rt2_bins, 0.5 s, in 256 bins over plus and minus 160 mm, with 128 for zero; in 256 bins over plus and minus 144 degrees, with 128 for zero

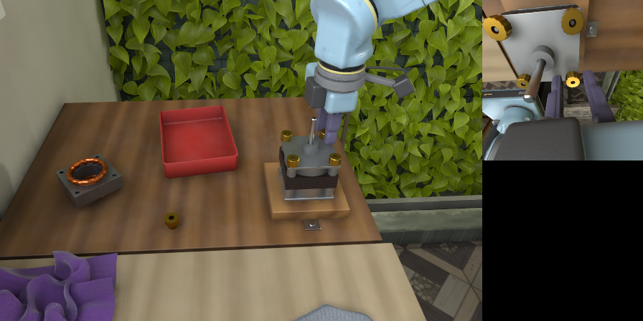R 450 -279 106, 0 1 -100, 14 -99 -1, 26. Camera 618 214 463, -5 -77 -63, -100 6 1

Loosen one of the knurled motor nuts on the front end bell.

0 137 124 128 128 128 75 164
